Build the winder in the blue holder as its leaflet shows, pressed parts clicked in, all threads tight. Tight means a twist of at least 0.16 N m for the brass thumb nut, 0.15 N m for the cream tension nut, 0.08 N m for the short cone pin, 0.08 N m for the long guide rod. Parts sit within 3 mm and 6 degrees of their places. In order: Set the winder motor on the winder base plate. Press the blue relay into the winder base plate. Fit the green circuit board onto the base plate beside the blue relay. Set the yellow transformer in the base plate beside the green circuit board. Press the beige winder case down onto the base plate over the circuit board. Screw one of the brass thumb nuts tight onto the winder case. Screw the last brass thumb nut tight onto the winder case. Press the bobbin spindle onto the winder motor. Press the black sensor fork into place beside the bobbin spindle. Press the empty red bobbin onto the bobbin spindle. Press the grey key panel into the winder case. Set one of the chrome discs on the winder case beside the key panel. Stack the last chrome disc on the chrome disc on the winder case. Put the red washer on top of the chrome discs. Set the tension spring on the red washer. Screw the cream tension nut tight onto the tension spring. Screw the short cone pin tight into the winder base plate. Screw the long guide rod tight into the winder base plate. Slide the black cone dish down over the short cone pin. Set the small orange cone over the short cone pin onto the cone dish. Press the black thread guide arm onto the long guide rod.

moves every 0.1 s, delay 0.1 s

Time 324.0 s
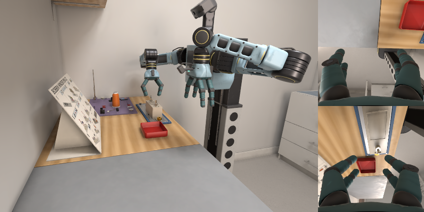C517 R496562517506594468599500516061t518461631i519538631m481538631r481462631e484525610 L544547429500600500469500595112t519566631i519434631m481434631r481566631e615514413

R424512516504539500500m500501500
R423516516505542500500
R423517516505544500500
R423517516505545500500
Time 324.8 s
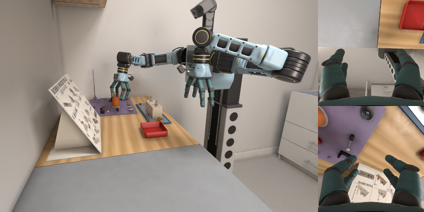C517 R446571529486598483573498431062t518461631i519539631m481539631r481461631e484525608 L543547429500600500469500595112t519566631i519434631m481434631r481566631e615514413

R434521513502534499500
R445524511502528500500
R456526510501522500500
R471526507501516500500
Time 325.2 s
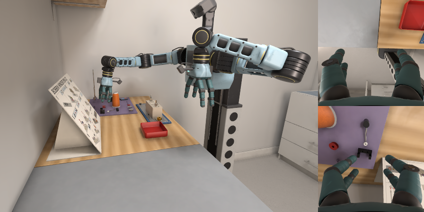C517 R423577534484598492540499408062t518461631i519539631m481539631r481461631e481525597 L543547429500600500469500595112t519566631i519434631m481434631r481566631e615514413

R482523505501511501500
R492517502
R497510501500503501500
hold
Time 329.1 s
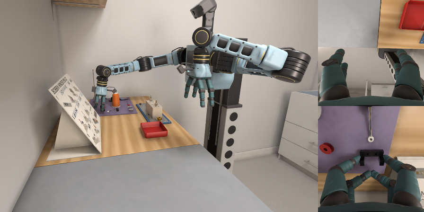C517 R416589535483598494534500406043t518473630i519531631m481505624r481495624e482529591 L543547429500600500469500595112t519566631i519434631m481434631r481566631e615514413

R542468496500444499500
R544475496500441499500m500481487
R544480496500440499500
R543483496500440499500
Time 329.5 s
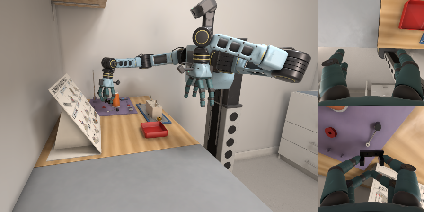C517 R428578533489598486580501440043t518472630i519531631m481505624r481495624e482526601 L543547429500600500469500595112t519566631i519434631m481434631r481566631e615514413

R542485495500440499500
R541486495500439499500
R540486495500439499500
R539486496500439499500
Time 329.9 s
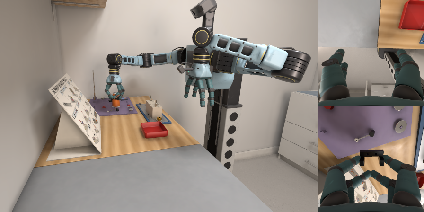C517 R442572531500598482600501503043t518472630i519531631m481505624r481495624e483525605 L543547429500600500469500595112t519566631i519434631m481434631r481566631e615514413

R538486496500440499500
R537487495500440499500
R537487495500440499500
R538487494500440500500
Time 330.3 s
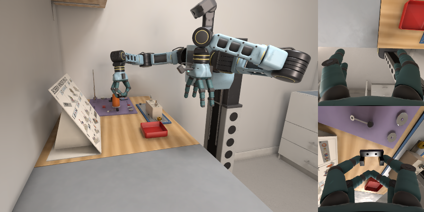C517 R453569529510598486581501559043t518472630i519531631m481505624r481495624e483524604 L543547429500600500469500595112t519566631i519434631m481434631r481566631e615514413

R538487495501440500500
R538487495501440500500
R538486495500440500500e497490484
R538486495500441499500e497482486
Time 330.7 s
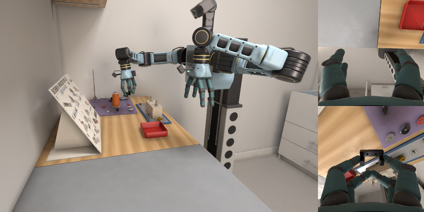C517 R467564527516599497517500599043t518472630i519531631m481505624r481495624e482522600 L543547429500600500469500595112t519566631i519434631m481434631r481566631e615514413

R539486495500441499500e496472486
R540487495500441500500e498469484
R542487495500440500500e499471483
R544490495500440500500e500478481
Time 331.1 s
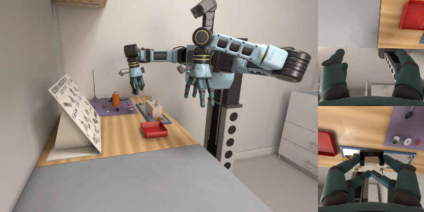C517 R479560524515599508452500588043t518472630i519531631m481505624r481495624e480515595 L543547429500600500469500595112t519566631i519434631m481434631r481566631e615514413

R545494495500441499500e501477481
R546505495501441499500e501486478
R544516496501442499500e501495477
R536529497500445500500e500509481
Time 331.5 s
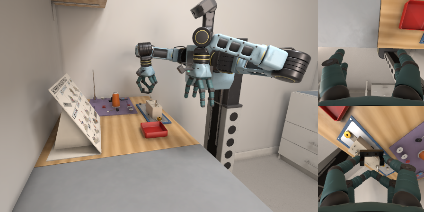C517 R493558522506599516407499538043t518472630i519531631m481505624r481495624e480507589 L543547429500600500469500595112t519566631i519434631m481434631r481566631e615514413

R525538498500450499500e500514485
R514537500499463499500e500516491
R507531501500477499500
R503520501499489500500
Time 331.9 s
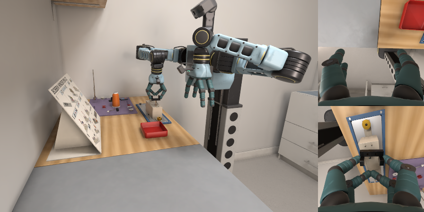C517 R502568520496598518402500480043t518472630i519531631m481505624r481495624e480510583 L543547429500600500469500595112t519566631i519434631m481434631r481566631e615514413

R502512501499495500500
hold
hold
hold
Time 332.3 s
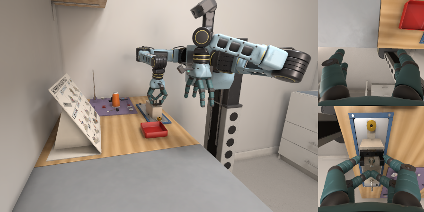C517 R503574520495598517405500470043t518472630i519531631m481505624r481495624e480513583 L543547429500600500469500595112t519566631i519434631m481434631r481566631e615514413

hold
Ri499450473
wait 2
R500500502
R500501502
R500502502
R500502501t501532488i499450473
R500503501i499450473
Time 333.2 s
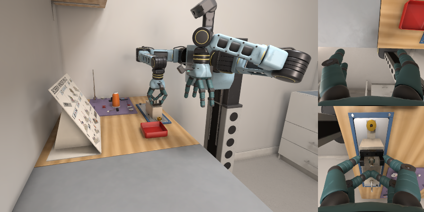C517 R503574520495599516404500470043t518472630i519531631m481505624r481495624e480513583 L543547429500600500469500595112t519566631i519434631m481434631r481566631e615514413

Ri499450473
R501503501i499450473r500519488
Ri499451474
R500502501i499451474
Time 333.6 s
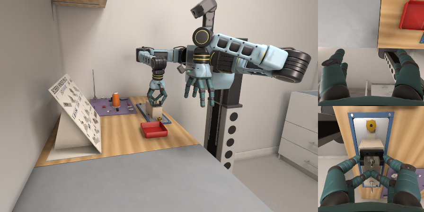C517 R503575520495599516404500470043t519472630i519531631m481505624r481495624e480513583 L543547429500600500469500595112t519566631i519434631m481434631r481566631e615514413

Ri499451474
hold
hold
hold
